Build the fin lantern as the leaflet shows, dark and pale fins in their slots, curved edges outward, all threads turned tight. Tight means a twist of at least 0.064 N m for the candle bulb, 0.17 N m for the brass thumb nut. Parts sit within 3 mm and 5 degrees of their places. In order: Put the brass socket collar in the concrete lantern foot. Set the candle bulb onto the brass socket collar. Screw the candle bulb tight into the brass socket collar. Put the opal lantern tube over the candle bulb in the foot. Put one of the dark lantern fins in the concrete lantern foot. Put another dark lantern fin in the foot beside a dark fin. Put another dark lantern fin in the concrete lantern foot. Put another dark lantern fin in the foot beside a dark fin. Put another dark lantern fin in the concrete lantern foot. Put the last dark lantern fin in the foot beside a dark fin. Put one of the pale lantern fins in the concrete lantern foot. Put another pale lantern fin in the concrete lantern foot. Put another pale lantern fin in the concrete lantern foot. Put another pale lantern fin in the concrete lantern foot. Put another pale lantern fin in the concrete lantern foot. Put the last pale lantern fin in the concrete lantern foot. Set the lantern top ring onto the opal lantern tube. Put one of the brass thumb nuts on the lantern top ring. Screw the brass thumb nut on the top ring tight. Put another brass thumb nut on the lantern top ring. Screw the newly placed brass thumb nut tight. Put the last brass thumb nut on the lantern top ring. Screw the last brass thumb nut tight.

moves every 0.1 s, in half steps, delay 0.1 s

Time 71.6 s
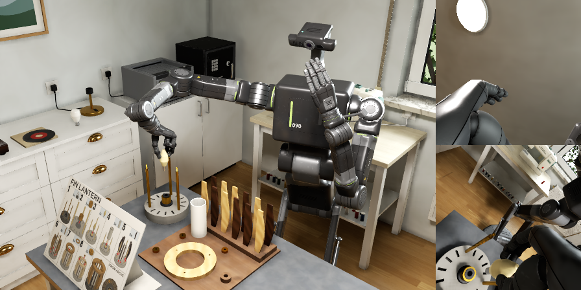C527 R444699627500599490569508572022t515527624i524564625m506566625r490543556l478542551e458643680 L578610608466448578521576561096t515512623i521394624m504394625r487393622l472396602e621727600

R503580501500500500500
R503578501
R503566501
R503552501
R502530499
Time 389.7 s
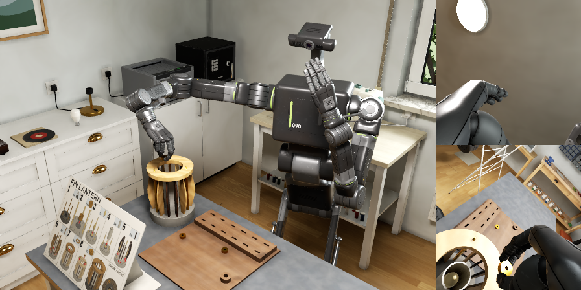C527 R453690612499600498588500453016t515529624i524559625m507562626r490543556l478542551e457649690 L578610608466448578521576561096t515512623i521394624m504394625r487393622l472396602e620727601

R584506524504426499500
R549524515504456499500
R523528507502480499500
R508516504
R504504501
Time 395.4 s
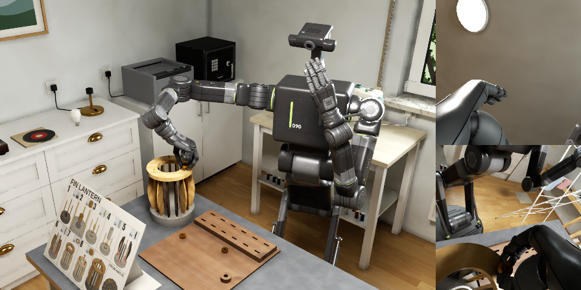C527 R466701616500600500600500496016t515529624i524559625m506561625r490543556l478542551e457651687 L578610608466448578521576561096t515512623i521394624m504394625r487393622l472396602e620727600

hold
R506498504
R507498502
R508498499
hold
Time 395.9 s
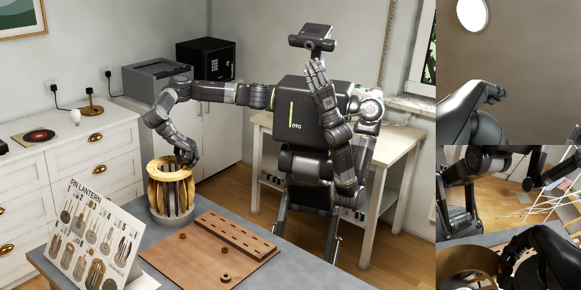C527 R466701616500600500600500496016t515529624i524559625m506561625r490543556l478542551e457651688 L578610608466448578521576561096t515512623i521394624m504394625r487393622l472396602e620727600

R508498497
R509496497
R509496495
hold
R506498494t499516496i500497500m500494498
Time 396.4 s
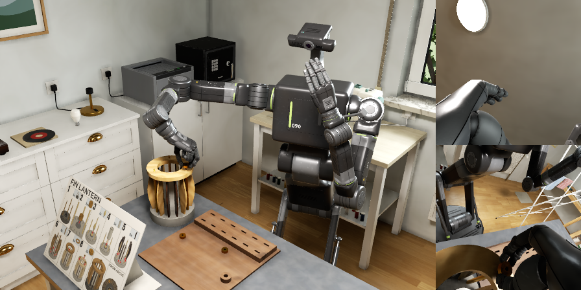C527 R467701616499600500600501496016t515528624i524558624m506560625r490543556l478542551e457651687 L578610608466448578521576561096t515512623i521394624m504394625r487393622l472396602e620728600

R506498494e500492494
R504498492
R502498495
R501498496m500492496
R499498498
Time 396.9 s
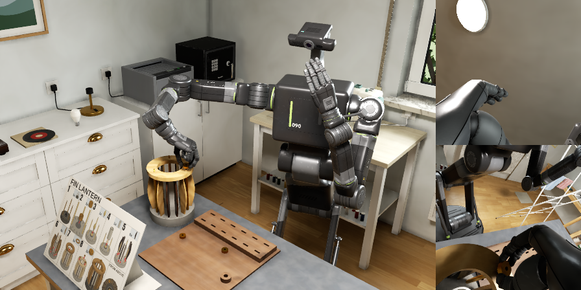C527 R466701615500600500600500496016t515529625i524559625m506561626r490543556l478542551e457650686 L578610608466448578521576561096t515512623i521394624m504394625r487393622l472396602e620727601

R502500499
R504502501
R504502501
R504502501
hold
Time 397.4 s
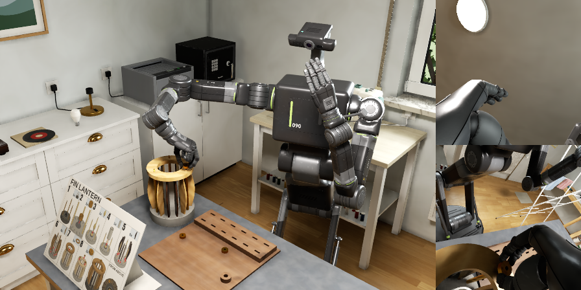C527 R466702616500600500600500496016t515529625i524559625m507561626r490543556l478542551e457650687 L578610608466448578521576561096t515512623i521394624m504394625r487393622l472396602e620727601

hold
hold
R504504499
R504508499
hold
hold
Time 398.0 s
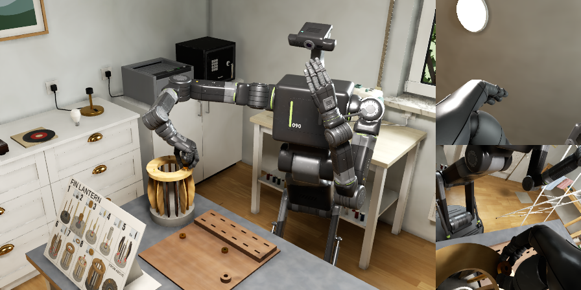C527 R466703616500600500600500496016t515529625i524559625m506561625r490543556l478542551e457651687 L578610608466448578521576561096t515512623i521394624m504394625r487393622l472396602e620727601

hold
R504502499500526500500
R504502501500558500500
R504502499500586500500t500516495m499493498
R504502499500602500500
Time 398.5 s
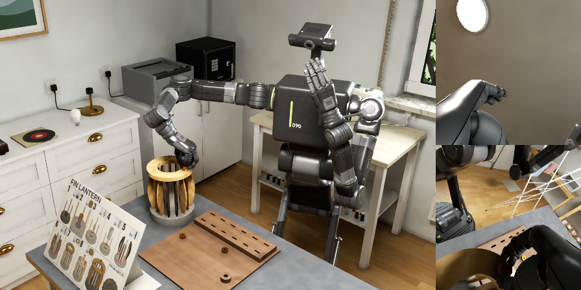C527 R466703616499600500596501471016t514528625i524558625m506561625r490543556l478542551e457652692 L578610608466448578521576561096t515512623i521394624m504394625r487393622l472396602e620727601

R503502497500610500500
R503502497500610500500
R501502497497606499500t502515496
R501502497497602499500e525524555
R499502498500598500500t503516496m500492497
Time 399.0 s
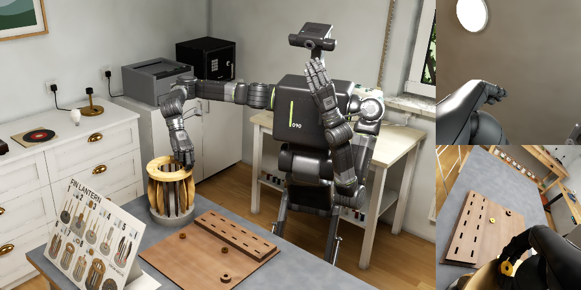C527 R467703615500600500535500406016t513529624i524558625m506561625r490543556l478542551e462658712 L578610608466448578521576561096t515512623i521394624m504394625r487393622l472396602e620727601

R499502498500594500500
R499502498500594500500
R499502498500594500500i499495498
R499502498500598500500
R499502498500604500500
